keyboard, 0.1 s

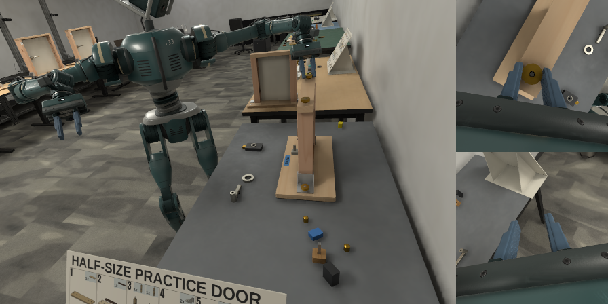R -504 262 723, 30 58 -76, -93 0 -37, 38. L 283 295 1098, 0 87 -50, -100 -1 -2, 29. Base. Camera 1378, -7 48 88, 99 14 0

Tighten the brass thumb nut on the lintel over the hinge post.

L> s1 e11 x10
